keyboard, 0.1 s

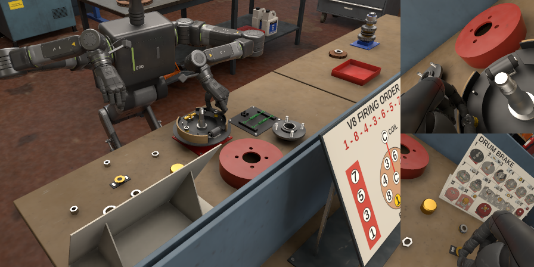R -282 598 1005, 0 100 0, 53 0 -84, 0, tips 15 39 124, 17 51 125, 6 44 68, -10 41 61, -21 40 55. L 47 742 1171, 4 100 -2, -78 5 62, 5, tips 19 -32 106, 18 -59 108, 6 -45 63, -10 -43 56, -22 -42 51. Base. Camera 1639, -1 58 81, 100 3 0

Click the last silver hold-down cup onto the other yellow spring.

L> r7 s1 k1 x5 thumb -1 9 6 index -2 -9 7
